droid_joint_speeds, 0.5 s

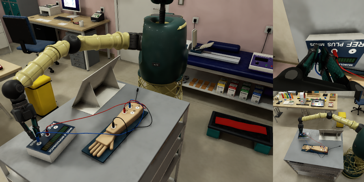R joints 106 32 55 41 -43 -74 -65, 1032 -408 100, 16 31 -94, -90 43 -2, 12. Torso joints 579. Base. Camera 1581 256 800, -81 -24 -54, -28 96 -1

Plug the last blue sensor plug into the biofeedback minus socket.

[-0.02, 0.00, -0.01, 0.00, 0.01, 0.03, -0.01, 1.00, 0.000, 0.000, 0.000, 0.000]
